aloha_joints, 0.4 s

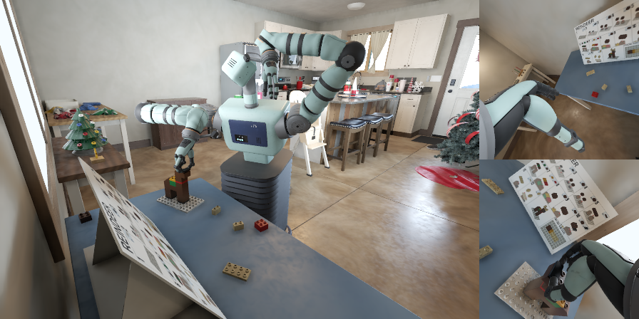R joints 106 56 -70 123 99 -115 133, 526 -81 876, 1 -1 -100, 100 -9 1, 16, tips 13 19 91, 14 58 92, 5 37 53. L joints 170 72 -82 123 -122 155 -129, 329 152 1136, 0 0 -100, -82 -57 0, 81, tips 13 10 103, 18 -89 104, 3 -90 105. Torso joints 102. Base. Camera 1114 412 1194, -85 -40 -34, -43 90 0
[2.973, 1.255, -1.430, 2.151, -2.133, 2.701, -2.253, 1.00, 0.013, 0.010, 0.103, 0.018, -0.089, 0.104, 0.003, -0.090, 0.105, 1.846, 0.978, -1.221, 2.154, 1.734, -2.015, 2.323, 0.20, 0.013, 0.019, 0.091, 0.014, 0.058, 0.092, 0.005, 0.037, 0.053, 0.102, 0.000, 0.000, 0.000]

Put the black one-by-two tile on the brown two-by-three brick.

[2.976, 1.255, -1.431, 2.149, -2.133, 2.702, -2.255, 1.00, 0.013, 0.010, 0.103, 0.018, -0.089, 0.104, 0.003, -0.090, 0.105, 1.843, 0.977, -1.223, 2.155, 1.731, -2.014, 2.325, 0.27, 0.013, 0.015, 0.091, 0.014, 0.063, 0.092, 0.005, 0.037, 0.053, 0.102, 0.000, 0.000, 0.000]
